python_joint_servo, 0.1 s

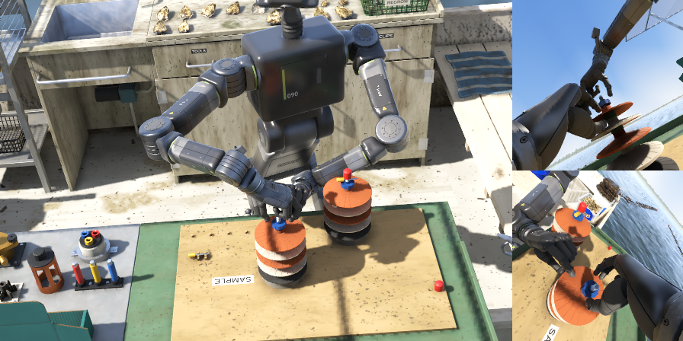R joints 87 58 -77 87 113 -73 -45, 491 -258 230, 0 0 -100, 29 96 0, 48, tips 15 15 124, 24 78 125, 6 78 125, -10 40 66, -21 39 60. L joints 64 -3 -114 86 -59 -79 120, 438 -223 170, 81 -54 -22, -18 12 -98, 8, tips 15 -30 124, 15 -63 126, 6 -43 74, -10 -40 66, -22 -39 59. Torso joints 364. Base. Camera 1807 -693 1538, -74 22 -64, 34 94 -8
right.servo_j([1.511, 1.004, -1.348, 1.526, 1.975, -1.268, -0.789])
right.gripper.move(0.048)
right.move_thumb(0.015, 0.015, 0.124)
right.move_index(0.024, 0.078, 0.125)
right.move_middle(0.006, 0.078, 0.125)
right.move_ring(-0.010, 0.040, 0.066)
right.move_little(-0.021, 0.039, 0.060)
left.servo_j([1.110, -0.057, -1.987, 1.495, -1.035, -1.381, 2.097])
left.gripper.move(0.008)
left.move_thumb(0.015, -0.030, 0.124)
left.move_index(0.015, -0.063, 0.126)
left.move_middle(0.006, -0.043, 0.074)
left.move_ring(-0.010, -0.040, 0.066)
left.move_little(-0.022, -0.039, 0.059)
torso.move(0.364)
base.move(0.000, 0.000, 0.000)

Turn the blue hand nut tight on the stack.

right.servo_j([1.479, 1.007, -1.351, 1.533, 1.965, -1.239, -0.801])
right.move_index(0.023, 0.078, 0.125)
right.move_ring(-0.010, 0.040, 0.065)
left.move_ring(-0.010, -0.041, 0.066)
left.move_little(-0.021, -0.039, 0.060)
